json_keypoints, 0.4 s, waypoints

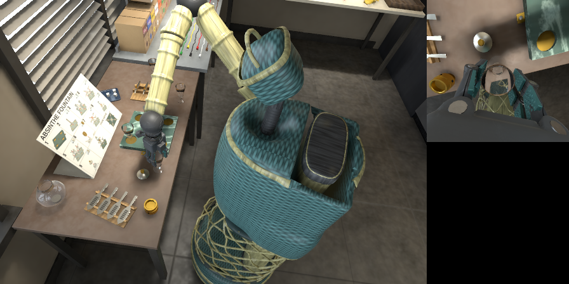R 463 47 892, 1 0 -100, -27 -96 0, 53. Base. Camera 34 593 1869, 19 -59 -78, -92 -39 7
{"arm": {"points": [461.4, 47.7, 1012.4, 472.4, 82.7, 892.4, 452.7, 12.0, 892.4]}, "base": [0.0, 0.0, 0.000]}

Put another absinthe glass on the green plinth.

{"arm": {"points": [511.3, -51.7, 1026.6, 521.6, -19.2, 906.5, 503.2, -85.2, 906.7]}, "base": [0.1, 0.0, 0.000]}
